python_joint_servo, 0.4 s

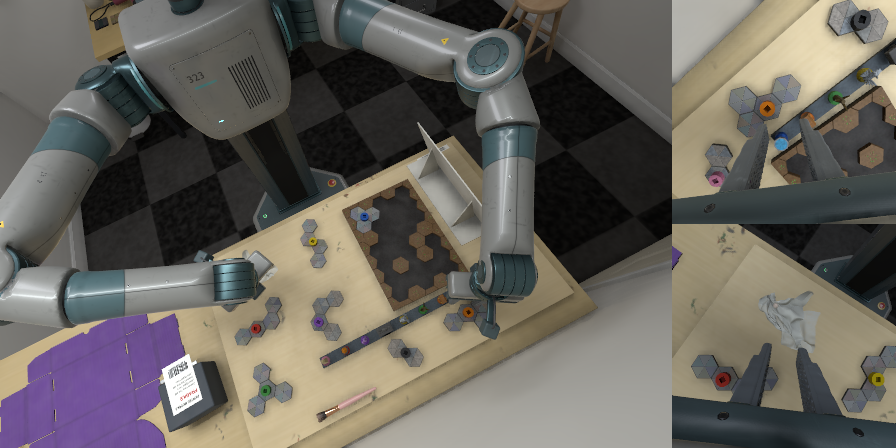R joints 103 31 -117 109 -71 81 46, 487 -178 956, -31 -15 -94, -42 91 0, 34. L joints 97 27 -119 63 109 -70 0, 761 264 926, 0 -2 -100, -51 -86 2, 42. Torso joints 744. Base. Camera 778 36 1700, -40 5 -91, 43 89 -14
right.servo_j([1.792, 0.534, -2.039, 1.897, -1.232, 1.415, 0.795])
right.gripper.move(0.034)
left.servo_j([1.690, 0.470, -2.069, 1.095, 1.896, -1.218, 0.006])
left.gripper.move(0.042)
torso.move(0.744)
base.move(0.000, 0.000, 0.000)

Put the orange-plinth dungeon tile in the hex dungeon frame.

right.servo_j([1.793, 0.534, -2.038, 1.898, -1.230, 1.415, 0.797])
left.servo_j([1.606, 0.396, -2.053, 0.886, 1.908, -1.225, -0.106])
